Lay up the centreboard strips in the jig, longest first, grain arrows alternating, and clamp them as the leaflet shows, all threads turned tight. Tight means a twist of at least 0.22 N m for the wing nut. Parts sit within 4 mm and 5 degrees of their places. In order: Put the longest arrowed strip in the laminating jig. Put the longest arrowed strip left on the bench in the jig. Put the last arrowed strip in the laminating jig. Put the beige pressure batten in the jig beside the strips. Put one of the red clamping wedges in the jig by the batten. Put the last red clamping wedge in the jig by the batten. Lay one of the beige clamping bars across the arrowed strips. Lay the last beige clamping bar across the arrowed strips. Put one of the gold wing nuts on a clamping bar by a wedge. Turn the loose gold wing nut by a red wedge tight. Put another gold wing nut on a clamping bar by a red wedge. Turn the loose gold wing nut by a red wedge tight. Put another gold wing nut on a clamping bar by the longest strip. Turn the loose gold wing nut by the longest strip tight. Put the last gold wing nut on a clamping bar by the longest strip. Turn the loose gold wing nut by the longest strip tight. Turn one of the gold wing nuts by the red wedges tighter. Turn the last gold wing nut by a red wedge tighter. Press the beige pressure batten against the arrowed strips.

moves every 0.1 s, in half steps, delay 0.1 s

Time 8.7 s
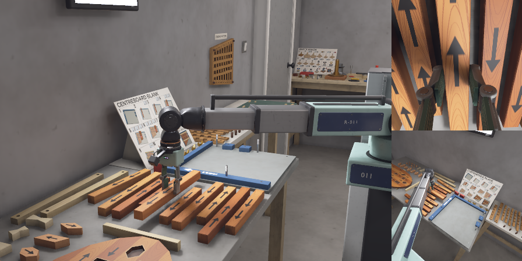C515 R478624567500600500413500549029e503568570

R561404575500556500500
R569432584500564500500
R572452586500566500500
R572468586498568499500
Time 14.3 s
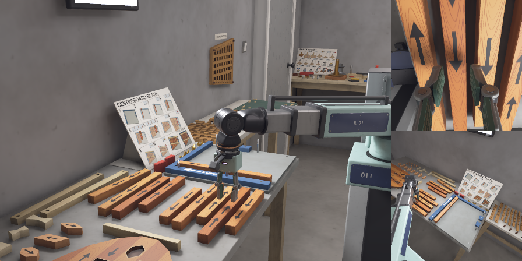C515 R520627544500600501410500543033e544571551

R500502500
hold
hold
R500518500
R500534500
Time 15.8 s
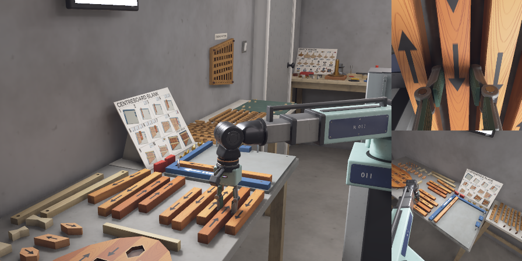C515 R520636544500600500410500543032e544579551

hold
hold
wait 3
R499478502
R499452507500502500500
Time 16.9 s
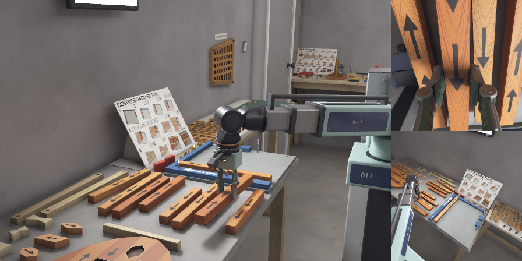C515 R520620551500600500416500554029e544566557

R508442624500562500500
R508460630500566500500
R510474631502566501500
R510482631503566500500
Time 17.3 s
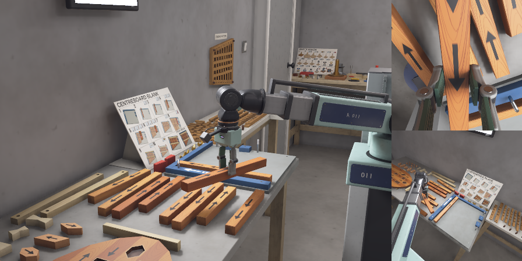C515 R522612572500600499442501581029e546559576

R509490633503566500500
R507496632501566498500
R507498632500564500500
R510500631500564500500
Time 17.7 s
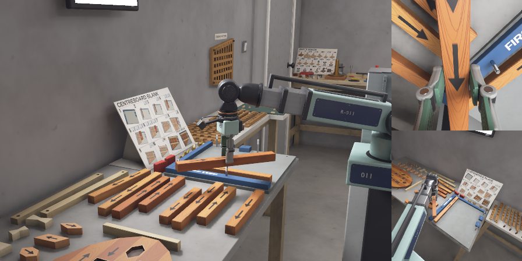C515 R523611595500600499477501597029e547558594

R510502631502566501500
R510506631503566500500
R508522630501566498500
R508542627501562498500
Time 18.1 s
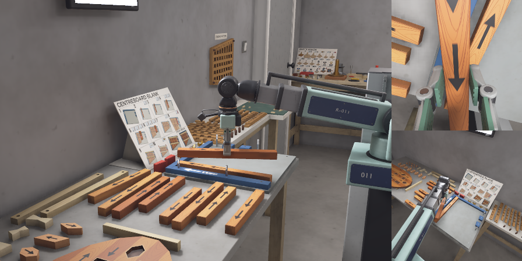C515 R524612617500600500516500599029e549559612

R506574607500552500500
R506596582502540501500
R502596548502524501500
R501578521
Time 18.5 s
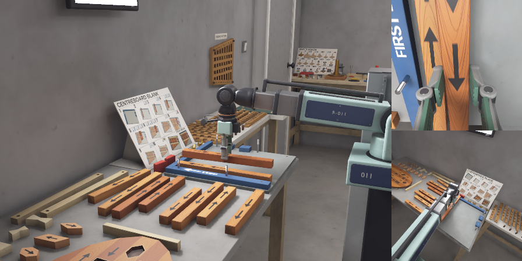C515 R525626633500600500541500591029e549571625

R496546499
R488522486
R485508480
R485502480500500500500
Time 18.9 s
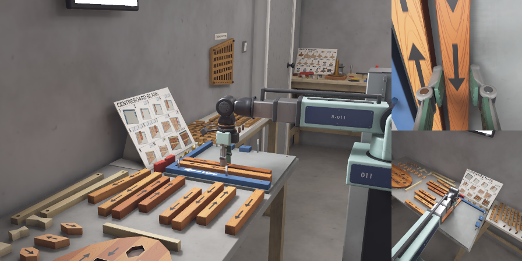C515 R524633632500600500542500591029e548576624

R490502487
hold
R497500497
hold
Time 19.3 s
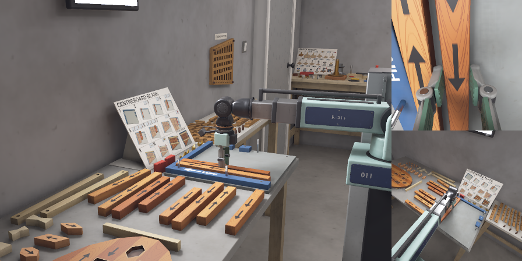C515 R523633630500600500542500591029e547576623

hold
hold
R500500500500500500510
R500500500500500500506
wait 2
R498488499
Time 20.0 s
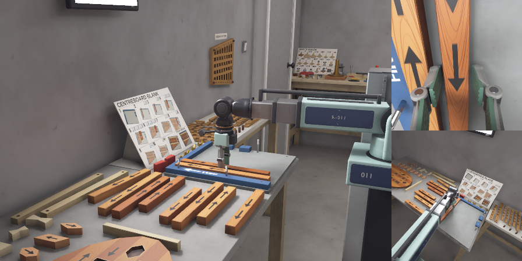C515 R523633630500600500542500591036e547576623

R497468500
R480448489500488500500
R447438470500470500500
R412446447500450500500
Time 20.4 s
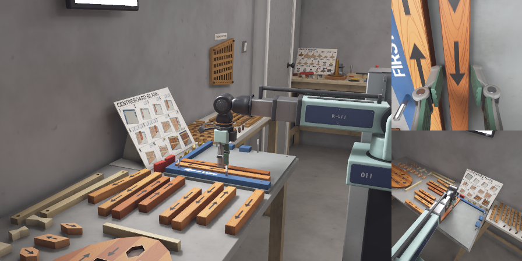C515 R521627629500600500539500592036e544570622

R384462430500436500500
R371480421500428500500
R366490418500424500500
R364496416500422500500
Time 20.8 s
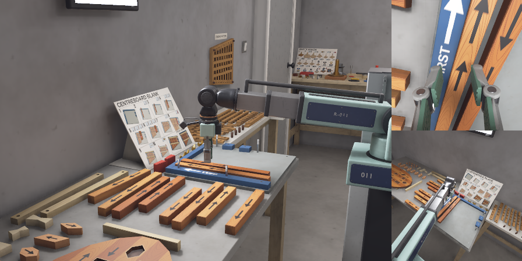C515 R502621618500600500503500600035e523566612

R364500416500422500500
R363502418499424502500
R365502419499424502500
R365504419499424502500
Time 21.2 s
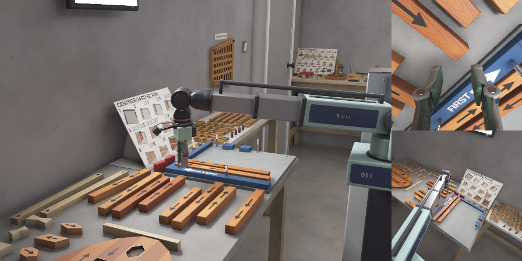C515 R479621604500600500459500591035e501566600

R365506419500424500500
R368512419500426500500
R375520425500430500500
R395526436499440502500
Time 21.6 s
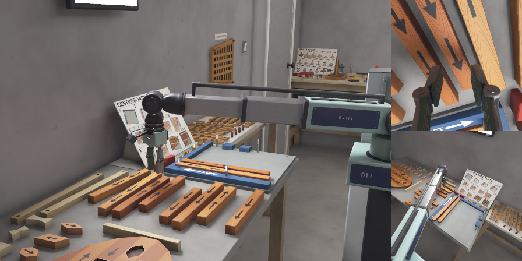C515 R456622590500600501424500564035e478567588

R424532454499456502500
R456528472499474502500
R479518488
R494508495500496500500
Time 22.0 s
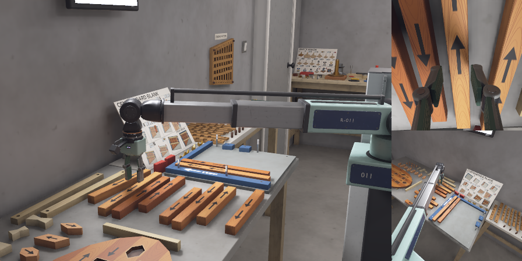C515 R443627582500600500410500544035e468571583

R498502499
hold
hold
R500516500
